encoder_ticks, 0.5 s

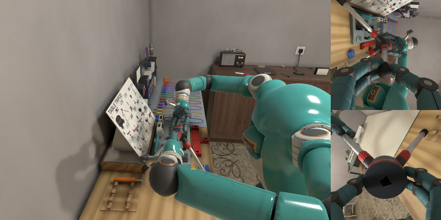R joints 75 63 -42 118 -71 45 -61, 447 8 255, 3 89 -45, 51 -40 -76, 56, tips 0 -39 145, 12 35 146, -12 34 146. L joints 101 97 -79 102 -7 65 -83, 459 196 329, -6 -94 -35, 7 -35 93, 9, tips 0 13 145, 12 -12 146, -12 -14 146. Torso joints 415. Base. Camera 453 751 747, 6 -88 -47, -100 -8 1
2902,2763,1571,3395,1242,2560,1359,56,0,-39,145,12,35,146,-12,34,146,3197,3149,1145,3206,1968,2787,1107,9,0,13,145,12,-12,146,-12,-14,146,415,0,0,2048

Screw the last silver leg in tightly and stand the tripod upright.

2897,2763,1571,3394,1243,2558,1357,41,0,0,132,12,4,136,-12,3,136,3120,3146,1233,3208,1947,2790,489,0,0,-11,133,12,7,137,-12,7,137,416,0,0,2048
